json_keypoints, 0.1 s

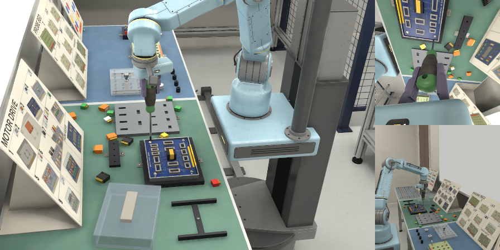R 464 270 198, 0 -3 -100, 94 35 -1, 31. Base. Camera 562 1447 852, -16 -82 -54, -99 16 4
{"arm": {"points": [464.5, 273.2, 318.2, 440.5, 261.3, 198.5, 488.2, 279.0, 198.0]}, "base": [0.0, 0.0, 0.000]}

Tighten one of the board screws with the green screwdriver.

{"arm": {"points": [464.4, 274.4, 315.1, 454.8, 266.7, 195.3, 473.9, 273.8, 195.1]}, "base": [0.0, 0.1, 0.000]}
